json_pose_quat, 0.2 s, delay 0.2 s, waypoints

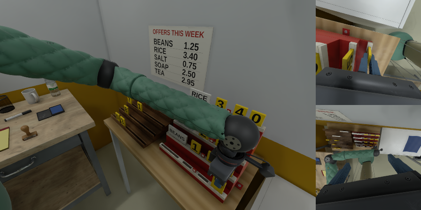R 654 -230 678, 0 0 -100, 0 -100 0, 110. L 509 -285 25, 0 0 -100, -95 30 0, 7. Camera 199 -256 474, 72 45 -53, 51 -86 -3
{"right": {"position": [0.654, -0.230, 0.678], "rotation": [0.000, 1.000, 0.000, -0.001], "gripper": 0.110}, "left": {"position": [0.509, -0.285, 0.025], "rotation": [0.001, 0.591, -0.807, -0.002], "gripper": 0.007}}

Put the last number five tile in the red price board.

{"left": {"position": [0.509, -0.285, 0.012], "rotation": [0.000, 0.592, -0.806, 0.001], "gripper": 0.000}}
